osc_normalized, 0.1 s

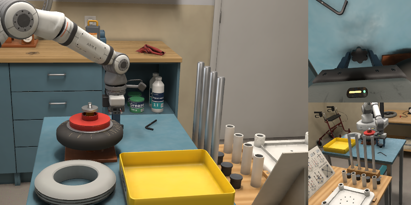R 638 385 24, 0 0 -100, 0 -100 0, 57. Base. Camera 511 -932 534, 18 94 -30, 98 -18 4

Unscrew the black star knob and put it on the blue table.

[0.000, 0.000, 0.000, 0.000, 0.000, 0.000, -0.11, 0.000, 0.000, 0.000]
